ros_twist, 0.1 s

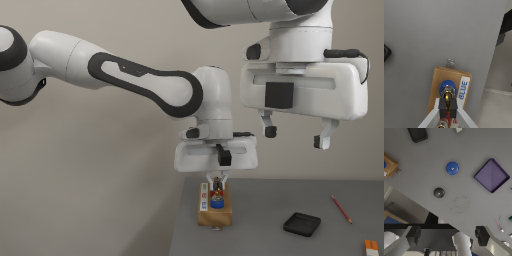R 632 -227 271, 0 0 -100, 0 -100 0, 80. L 728 50 89, -13 -22 -97, -87 50 0, 4. Camera 186 -541 381, 61 77 -19, 79 -62 0

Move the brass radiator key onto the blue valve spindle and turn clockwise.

right_twist: {linear: {x: 0.000, y: 0.000, z: 0.000}, angular: {x: 0.00, y: 0.00, z: 0.00}}
right_gripper: {position: 0.080}
left_twist: {linear: {x: 0.000, y: 0.000, z: 0.000}, angular: {x: 0.00, y: 0.00, z: 0.00}}
left_gripper: {position: 0.028}
